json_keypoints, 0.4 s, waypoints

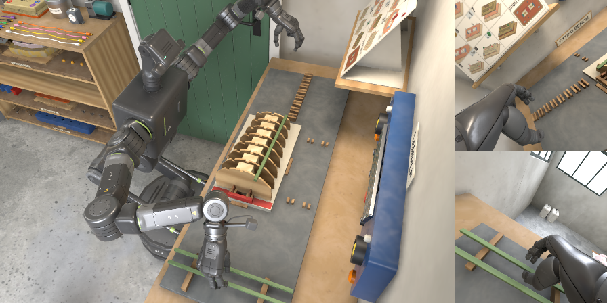R 535 -497 80, 17 0 -99, 3 -100 0, 22, tips 15 28 124, 24 65 125, 6 65 126, -10 40 66, -22 39 60. L 452 399 243, -2 3 -100, -100 0 2, 62, tips 15 -8 124, 24 -85 126, 7 -85 126, -10 -40 66, -21 -39 59. Base. Camera 755 -819 1071, -30 58 -76, 92 37 -8
{"right": {"points": [515.2, -497.0, 198.5, 534.4, -475.5, 80.1, 535.7, -517.6, 80.1], "thumb": [14.8, 28.0, 124.3], "index": [23.6, 64.8, 124.9], "middle": [6.4, 65.2, 125.6], "ring": [-9.8, 40.3, 65.7], "little": [-21.6, 39.2, 59.7]}, "left": {"points": [453.8, 394.9, 362.4, 410.9, 399.0, 243.2, 492.8, 399.1, 241.8], "thumb": [15.2, -8.0, 124.3], "index": [24.0, -84.7, 125.6], "middle": [6.6, -85.0, 125.6], "ring": [-10.0, -40.4, 66.2], "little": [-21.4, -38.5, 59.0]}, "base": [0.0, 0.0, 0.000]}

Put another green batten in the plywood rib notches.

{"right": {"points": [515.4, -504.1, 191.7, 535.4, -483.4, 73.3, 535.9, -525.4, 73.5], "thumb": [14.9, 27.9, 124.3], "middle": [6.3, 65.1, 125.6], "ring": [-9.8, 40.1, 65.4], "little": [-21.4, 39.3, 59.8]}, "left": {"points": [453.7, 395.2, 362.5, 410.6, 399.1, 243.2, 493.0, 399.2, 241.9], "thumb": [15.4, -8.1, 124.4], "index": [24.0, -84.9, 125.6], "middle": [6.6, -85.2, 125.7], "ring": [-10.0, -40.5, 65.5], "little": [-21.2, -38.6, 58.9]}, "base": [-0.1, 0.0, 0.000]}
